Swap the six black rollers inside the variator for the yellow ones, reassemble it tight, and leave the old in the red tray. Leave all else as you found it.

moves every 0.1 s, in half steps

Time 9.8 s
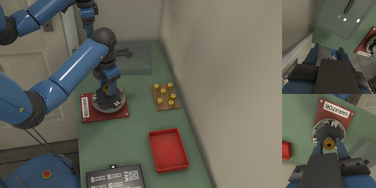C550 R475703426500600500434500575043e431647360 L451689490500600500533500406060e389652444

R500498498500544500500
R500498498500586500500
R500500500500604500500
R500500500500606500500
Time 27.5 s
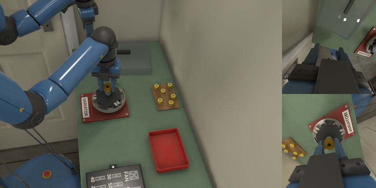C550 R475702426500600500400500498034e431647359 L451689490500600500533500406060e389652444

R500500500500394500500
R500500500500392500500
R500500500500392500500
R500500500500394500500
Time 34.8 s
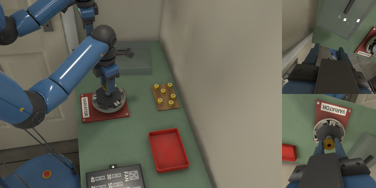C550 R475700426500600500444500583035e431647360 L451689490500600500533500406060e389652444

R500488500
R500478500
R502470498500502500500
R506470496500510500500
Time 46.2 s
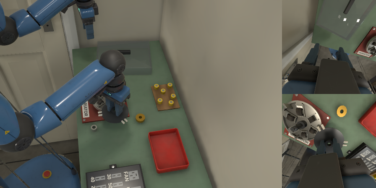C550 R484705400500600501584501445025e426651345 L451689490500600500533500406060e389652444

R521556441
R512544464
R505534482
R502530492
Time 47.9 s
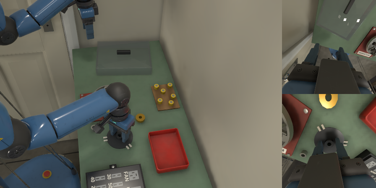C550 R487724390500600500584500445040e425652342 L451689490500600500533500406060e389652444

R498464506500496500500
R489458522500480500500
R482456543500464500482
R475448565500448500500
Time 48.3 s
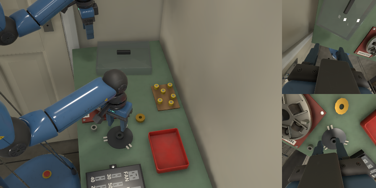C550 R484714397500600500593500463040e424652343 L451689490500600500533500406060e389652444

R471442577500436500500
R470442579500436500500
R471448573500442502500
R477468557500454502500
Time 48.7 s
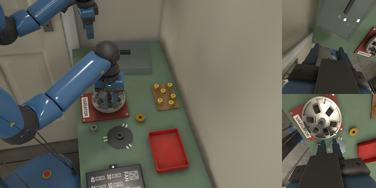C550 R478703414500600500600500509022e428650350 L451689491500600500533500406060e389652444

R486494537500468500500
R493528518500482500500
R498550506
R498548502
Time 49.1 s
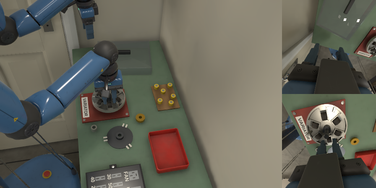C550 R476710417500600500598500520022e429649353 L451689490500600500533500406060e389652444

R498532500502500500478
R500516500
hold
hold
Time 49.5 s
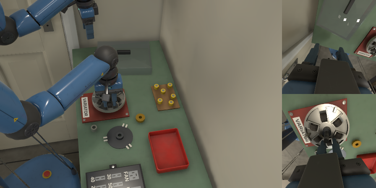C550 R476713417500600500598500520018e429649353 L451689490500600500533500406060e389652444

hold
hold
R500496498
R500478500
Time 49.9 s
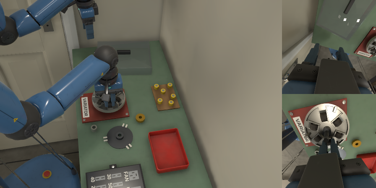C550 R476712417500600500598500520014e428649353 L451689490500600500533500406060e389652444

R500458498
R508448494
R523450485
R547474468
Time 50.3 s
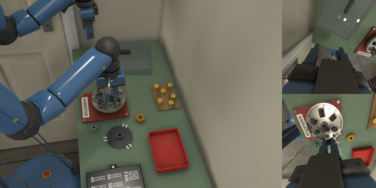C550 R480701415500600501598500520014e429649353 L451689490500600500533500406060e389652444

R568504453
R585518444
R591522438
R593524436
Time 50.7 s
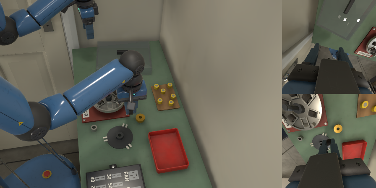C550 R499706402499600501598501520014e436648352 L451689490500600500533500406060e389652444

R593524436
R591522438
R587520442
R568516455
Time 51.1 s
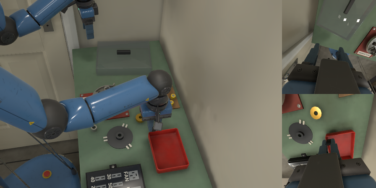C550 R518711388499600501598501520014e447644351 L451689490500600500533500406060e389652444

R547512468
R523506483
hold
hold
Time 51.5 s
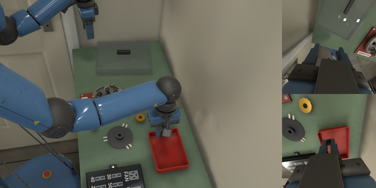C550 R523712385500600500598500520014e451642351 L451689490500600500533500406060e389652444

hold
hold
hold
hold
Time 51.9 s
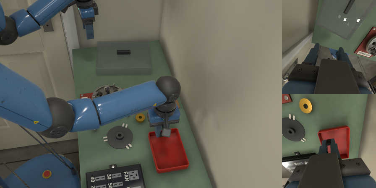C550 R523712385500600500598500520014e451643351 L451689490500600500533500406060e389652444

R502500502
hold
hold
hold
R498518498
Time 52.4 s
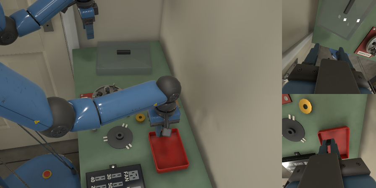C550 R523712386500600500598500520014e451642351 L451689490500600500533500406060e389652444

R498536496
R498542496
R500538498500500498510
R500522500500500498508
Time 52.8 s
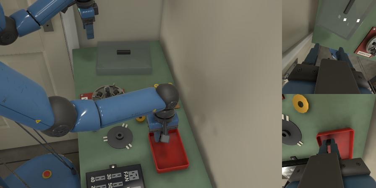C550 R522721385500600500598500520014e453642352 L451689490500600500533500406060e389652444

R500506502
hold
hold
hold
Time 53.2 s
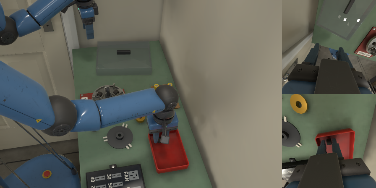C550 R523721385500600500598500520022e453642352 L451689490500600500533500406060e389652444

R498496498
R498480500
R494466506500496500500
R477464523498482500500
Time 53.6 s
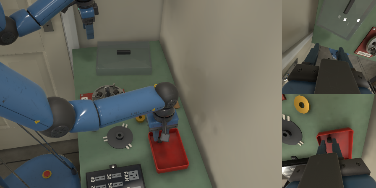C550 R522717386501600500598499521022e451642351 L451689490500600500533500406060e389652444

R456470542498466500500
R435470561500452500500
R423466575500442502500
R416466580500436502500
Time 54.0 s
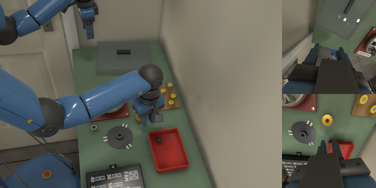C550 R511711396501600500588500548022e443645353 L451689490500600500533500406060e389652444

R416466580500436500500
R418466578500438500500
R421468577500440502500
R433478563500448502500
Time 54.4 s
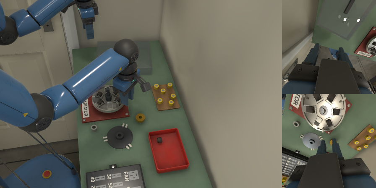C550 R491703416501600499550500587022e436646358 L451689490500600500533500406060e389652444

R450496548500462502500
R473528529502478502500
R489554512502490500500
R498552502
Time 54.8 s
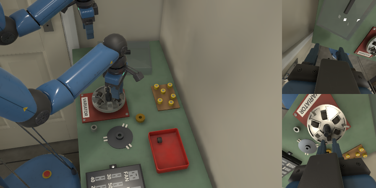C550 R483708423500600500532500595022e434646360 L451689491500600500533500406060e389652444

R500536500500500500478
R500518500
hold
hold
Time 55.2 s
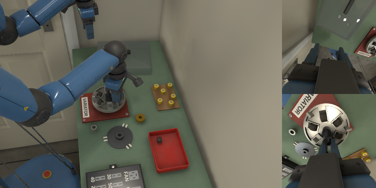C550 R483713423500600500532500595014e435646361 L451689490500600500533500406060e389652444

hold
hold
R500496498
R500474498
R502454496500502500500
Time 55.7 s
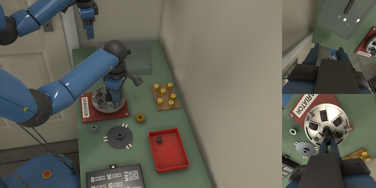C550 R483711423500600500532500595014e434646360 L451689490500600500533500406060e389652444

R515458483500512500500
R532474465500524500500
R553494440500538500500
R572506419500552500500
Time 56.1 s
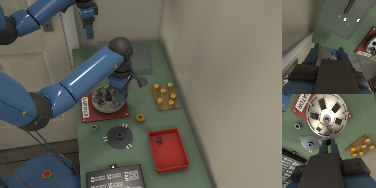C550 R490705415500600500548500588014e436647357 L450689491500600500533500406060e389652444

R582512408500560500500
R584514406500562500500
R584512406500560500500
R582512408498560500500
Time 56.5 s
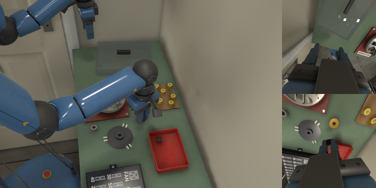C550 R509707395500600501582500557014e442646351 L451689490500600500533500406060e389652444

R576512415498556498500
R567510425498550498500
R546512448500534500500
R525516473500518500500
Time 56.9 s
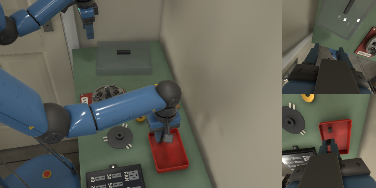C550 R523710378500600500597500523014e450644348 L451689490500600500533500406060e389652444

R508512490
R502502498
R500498500500500498500
hold
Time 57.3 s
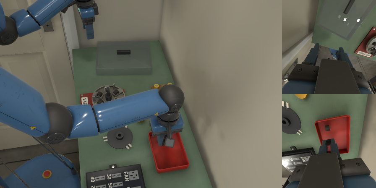C550 R524712377500600500598500520014e450644348 L451689490500600500533500406060e389652444

R498500500
R498504500
R500518502
R500536502
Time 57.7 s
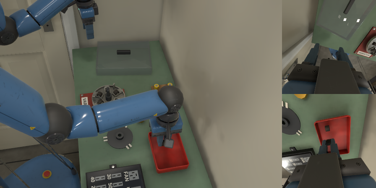C550 R524714377500600500598500520014e450643348 L451689490500600500533500406060e389652444

R500542502
R500536502500500500510
R500520502500500500508
R500506500
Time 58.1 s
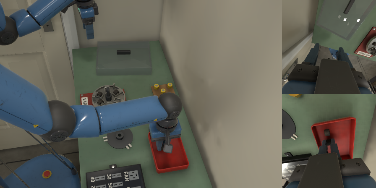C550 R524721378500600500598500520018e452642349 L451689490500600500533500406060e389652444

hold
R498496500
R498480502500502500500
R494466506500504500500
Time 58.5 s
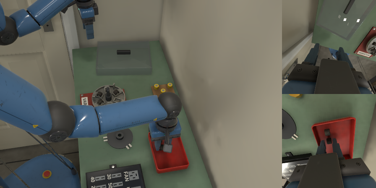C550 R524720378500600500598500520024e452643348 L451689490500600500533500406060e389652444

R479466525500514500500
R462474548500526500500
R445474572500538500500
R432474587500548500500
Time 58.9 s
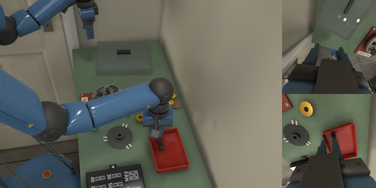C550 R516713388500600500600500501022e446645350 L451689490500600500533500406060e389652444

R428472593500552500500
R426472593500552502500
R428472593500552502500
R428472593502550500500
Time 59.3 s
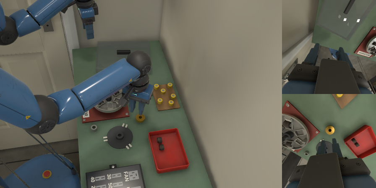C550 R500707408500600499592499462022e440646356 L451689490500600500533500406060e389652444

R428470593502550500500
R430472589500550502500
R441482575500544502500
R455500558502532500500
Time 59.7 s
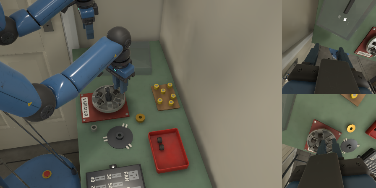C550 R485701428500600499573499431022e437644364 L451689490500600500533500406060e389652444

R475530533502520500500
R489554514
R498552504
R500536500500500500478
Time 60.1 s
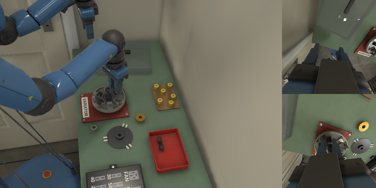C550 R481710433500600500566500425022e437643367 L451689490500600500533500406060e389652444

R500518498
hold
hold
R500500500
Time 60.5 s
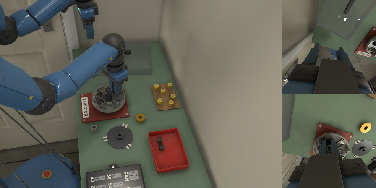C550 R481713432500600499566499425014e437643367 L451689490500600500533500406060e389652444

hold
R500496500
R500478500
R502458498
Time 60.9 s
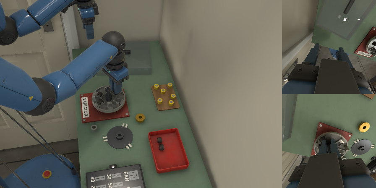C550 R482710432500600500566500425014e437643367 L451689490500600500533500406060e389652444

R508448490500502500500
R517450481500506500500
R538472464500512500500
R561498445500518502500
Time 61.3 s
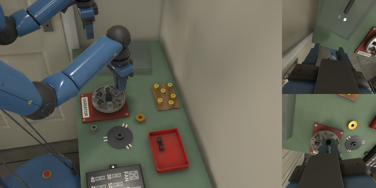C550 R488702426500600500561500421014e437644364 L450689490500600500533500406060e389652444

R575514431500522502500
R581520426500524500500
R581520424500526498500
R581518424498526498500
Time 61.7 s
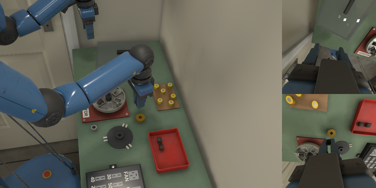C550 R506706410499600500545500411014e443644359 L451689490500600500533500406060e389652444

R579518423498524498500
R579518423500524498500
R579518425500524500500
R575516431500522500500
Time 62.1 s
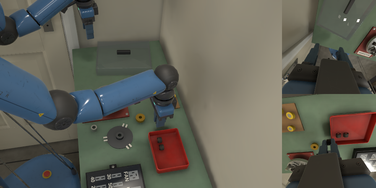C550 R523710393499600500528500404014e453641355 L451689490500600500533500406060e389652444

R559514445500518498500
R540510462498512498500
R519502483498506500500
R502498496
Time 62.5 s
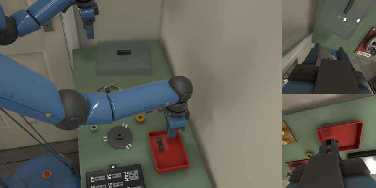C550 R531712386500600500520500402014e460637354 L451689490500600500533500406060e389652444

hold
hold
R504518502
R506536502
